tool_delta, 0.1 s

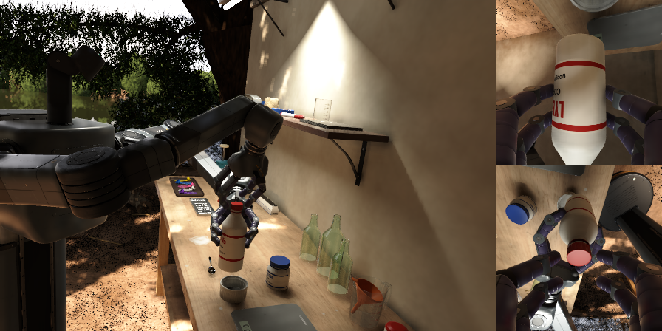R -6 322 988, -22 90 37, -88 -1 -48, 52, tips 22 -36 176, 22 35 176, -22 35 176, -22 -35 176. L 2 442 974, 1 40 -92, 100 0 1, 66, tips 22 42 176, 22 -43 176, -22 -41 176, -22 41 175. Camera 1537, 2 22 98, 99 -11 0

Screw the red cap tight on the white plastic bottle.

R499503504496521488501i500500500m500500500r500500501 L499499500500500500485t500472492i500543486m500543485r501459487
